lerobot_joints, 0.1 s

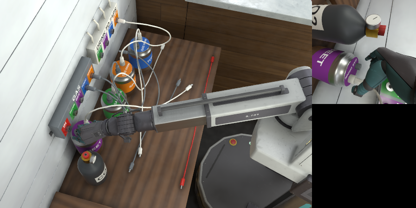R joints -38 81 163 -26 -22 -35, 725 455 971, 76 -23 -61, 29 96 0, 58, tips 15 -5 122, 15 99 120, 6 36 87, -8 32 79, -18 32 71. Torso joints 709. Base. Camera 194 771 2155, 26 -42 -87, -85 -53 0
{"j1.pos": -38.0, "j2.pos": 80.7, "j3.pos": 162.8, "j4.pos": -26.2, "j5.pos": -22.4, "j6.pos": -35.1, "grip.pos": 62, "thumb_x.pos": 15.2, "thumb_y.pos": -5.1, "thumb_z.pos": 122.1, "index_x.pos": 15.5, "index_y.pos": 99.2, "index_z.pos": 119.9, "middle_x.pos": 6.3, "middle_y.pos": 36.2, "middle_z.pos": 86.8, "ring_x.pos": -8.3, "ring_y.pos": 31.7, "ring_z.pos": 78.7, "little_x.pos": -18.1, "little_y.pos": 31.9, "little_z.pos": 70.8, "t1.pos": 708.5, "forward.pos": 0.0, "left.pos": 0.0, "turn_left.pos": 0.0}

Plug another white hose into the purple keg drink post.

{"j1.pos": -37.0, "j2.pos": 79.7, "j3.pos": 172.8, "j4.pos": -25.3, "j5.pos": -21.1, "j6.pos": -36.2, "grip.pos": 62, "thumb_x.pos": 15.2, "thumb_y.pos": -4.7, "thumb_z.pos": 121.9, "index_x.pos": 15.4, "index_y.pos": 98.9, "index_z.pos": 120.4, "middle_x.pos": 6.3, "middle_y.pos": 36.8, "middle_z.pos": 87.3, "ring_x.pos": -8.3, "ring_y.pos": 31.7, "ring_z.pos": 78.4, "little_x.pos": -17.7, "little_y.pos": 32.6, "little_z.pos": 70.4, "t1.pos": 708.5, "forward.pos": 0.0, "left.pos": -0.1, "turn_left.pos": 0.0}
